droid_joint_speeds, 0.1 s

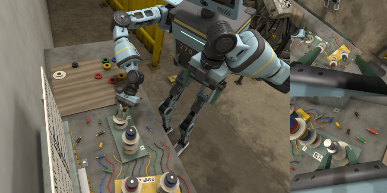R joints 117 16 -119 92 -132 47 85, 613 -27 905, 62 20 -76, 29 -96 -1, 42. L joints 141 39 -87 78 -71 115 -136, 506 268 1259, 0 0 -100, 0 100 0, 110. Torso joints 451. Base. Camera 1015 463 1755, -51 -44 -74, -72 69 9

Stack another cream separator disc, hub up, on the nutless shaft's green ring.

[0.00, 0.00, 0.00, 0.00, 0.00, 0.00, 0.00, 0.43, 0.00, -0.01, 0.00, -0.01, 0.00, 0.00, 0.00, 0.00, 0.000, 0.000, 0.000, 0.00]
